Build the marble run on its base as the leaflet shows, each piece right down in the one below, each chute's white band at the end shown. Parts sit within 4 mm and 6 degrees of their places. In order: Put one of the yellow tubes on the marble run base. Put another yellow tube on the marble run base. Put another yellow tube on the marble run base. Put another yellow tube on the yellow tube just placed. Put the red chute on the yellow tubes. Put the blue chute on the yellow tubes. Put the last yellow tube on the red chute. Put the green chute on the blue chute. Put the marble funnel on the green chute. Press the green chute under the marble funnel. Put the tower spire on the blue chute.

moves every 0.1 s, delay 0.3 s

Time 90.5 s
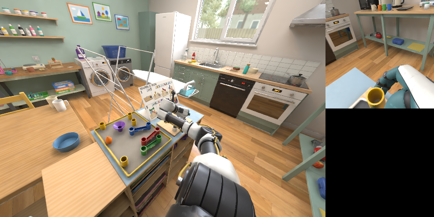C533 R546622423523572565594501466029t515524624i524568625m506568625r490543556l478541551e551592332 E443531

hold
R500498498
hold
hold
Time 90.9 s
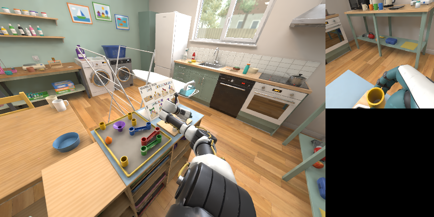C534 R549627424527572564592501461029t515524624i524568625m506568625r490543556l478541551e548596331 E443531

R500499498
R500501497
R501502496
R501502497
R501502498
R500503498
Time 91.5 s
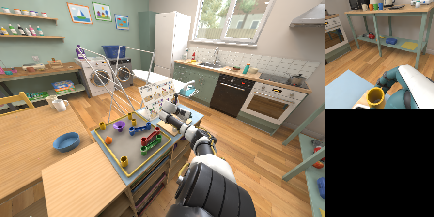C534 R549628423527572564592500461029t515524624i524568625m506568625r490543556l478541551e548596331 E443531

R500504498
R500504498
R500504498
R500503498
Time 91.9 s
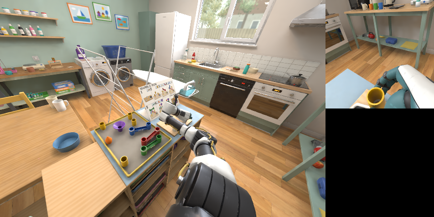C534 R549629423527572564592501461029t515524624i524568625m506568625r490543556l478541551e548597330 E443531

R500502498
R500501498
hold
hold
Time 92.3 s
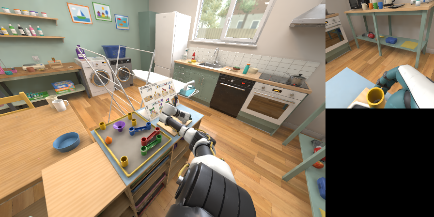C533 R550631423527572564592500461029t515523624i524568625m506568625r490543556l478541551e547598330 E443531

R500499498t500508498i500497499m500497499
R500498498t499500500i499500500m500499500
Rt500498500i500502500m500502500
Rt500496500i500504500m500504500
Rt500492500i500509500m500509500r500499502l500499502
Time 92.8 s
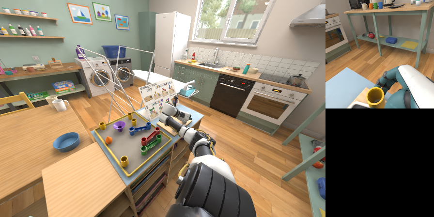C533 R550631423527572564592500461031t516523624i524568625m506568625r490543556l478541551e547598330 E443531

Rm500508500r500497503l501497503
Rt500497500r500499505l500498505
Rr500499503
Rr500501505l500500502
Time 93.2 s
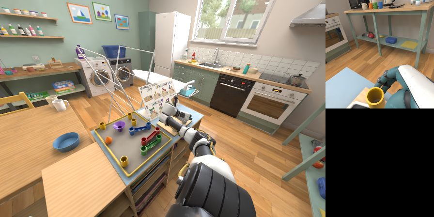C534 R549631423527572564592500461045t515515625i524576625m506576625r490542558l478540553e547598330 E443531

R500491497r500499505l501500502
R499480495
R488470494500499500500r500500502l501500502
R471468494500496500500r500500501l500500502
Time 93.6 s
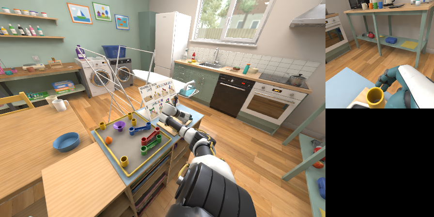C534 R549631423527572564592501461047t515515624i524578625m506578625r490541563l478539556e547598330 E443531

R452474494499492500500
R439483495500489499500
R432491496500487500500
R428495495500486500500
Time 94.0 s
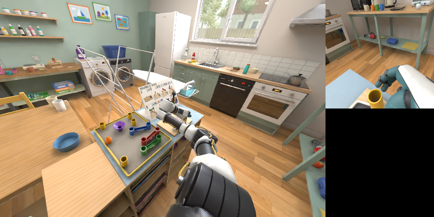C533 R540620421524572565594500465047t515516624i524578625m506578625r490540566l479539559e545597331 E443531

R428496494500484500500
R429497493501483500500
R430497493501481500500
R430498492501480500500
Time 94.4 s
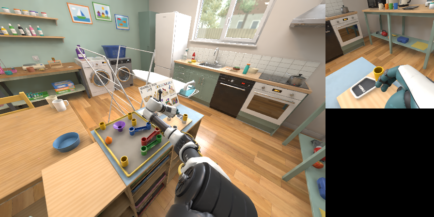C534 R513618420512573567598500483047t515516624i524578625m506578625r490540566l478539559e525607329 E443531

R431498492501479500500
R432499491501477500500
R431500491501474500500
R432500490501472500500
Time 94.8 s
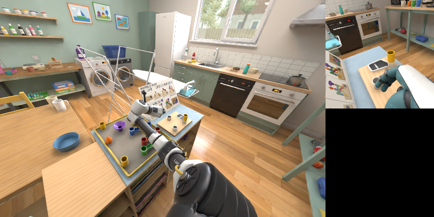C533 R486618417495573569600500508047t515516624i524578625m506578625r490540566l478539559e509613323 E443531

R432500489500470501500
R433500488500468501500
R436501489500467501500
R439502489501466501500
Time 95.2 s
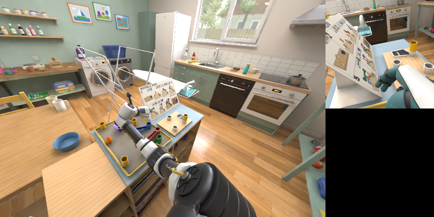C533 R459619414471572563591499542047t515516624i524578625m506578625r490540566l478539559e498616317 E443531

R444502490501466501500
R448503489500465501500
R452503490500465500500
R456503491500465500500
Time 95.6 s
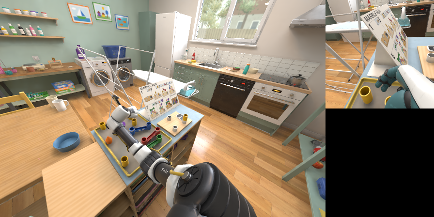C533 R434620410447572545564500577047t515516624i524578625m506578625r490540566l478539559e493617313 E443531

R461504492500466501500
R466505493500467501500
R471505493500469501500
R476505495500471500500
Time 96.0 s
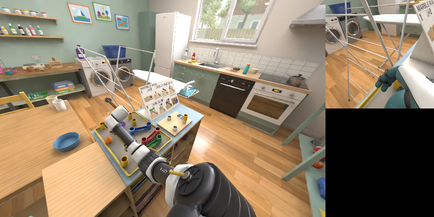C533 R416622405433572517524500597047t515516624i524578625m506578625r490540566l478539559e491615314 E443531

R482506496500474500500
R487506497499477500500
R493504498499484501500
hold
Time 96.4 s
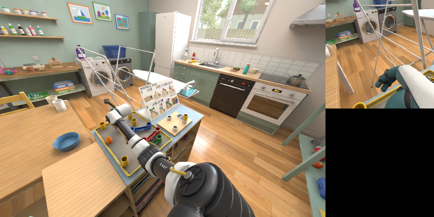C533 R405624402432572491486499599047t515516624i524578625m506578625r490540566l478539559e490610319 E443531

R501499498500498500500
hold
hold
R494508497
